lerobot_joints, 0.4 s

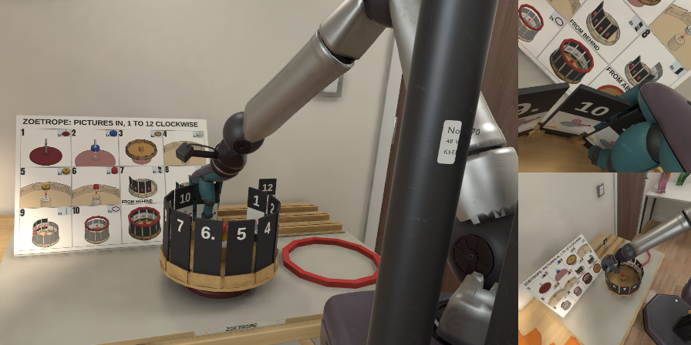R joints -30 35 12 99 -58 14 61, 512 361 107, 3 2 -100, 87 49 4, 17, tips 15 31 125, 21 63 126, 4 63 125, -12 64 121, -27 65 109. Torso joints 667. Base. Camera -407 314 460, 96 -7 -26, -5 -100 8
{"j1.pos": -29.9, "j2.pos": 35.3, "j3.pos": 12.0, "j4.pos": 98.5, "j5.pos": -58.3, "j6.pos": 13.6, "j7.pos": 61.4, "grip.pos": 18, "thumb_x.pos": 14.9, "thumb_y.pos": 30.5, "thumb_z.pos": 124.8, "index_x.pos": 21.3, "index_y.pos": 62.7, "index_z.pos": 125.8, "middle_x.pos": 3.5, "middle_y.pos": 63.0, "middle_z.pos": 125.4, "ring_x.pos": -12.2, "ring_y.pos": 63.6, "ring_z.pos": 121.5, "little_x.pos": -27.4, "little_y.pos": 65.0, "little_z.pos": 109.3, "t1.pos": 667.2, "forward.pos": 0.0, "left.pos": 0.0, "turn_left.pos": 0.0}

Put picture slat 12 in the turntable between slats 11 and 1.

{"j1.pos": -21.8, "j2.pos": 31.1, "j3.pos": 22.8, "j4.pos": 96.7, "j5.pos": -50.0, "j6.pos": 21.4, "j7.pos": 50.0, "grip.pos": 18, "thumb_x.pos": 14.9, "thumb_y.pos": 29.8, "thumb_z.pos": 124.8, "index_x.pos": 21.3, "index_y.pos": 62.5, "index_z.pos": 125.8, "middle_x.pos": 3.6, "middle_y.pos": 63.6, "middle_z.pos": 125.4, "ring_x.pos": -12.2, "ring_y.pos": 63.2, "ring_z.pos": 121.6, "little_x.pos": -27.3, "little_y.pos": 64.9, "little_z.pos": 109.3, "t1.pos": 667.2, "forward.pos": 0.0, "left.pos": 0.0, "turn_left.pos": 0.0}
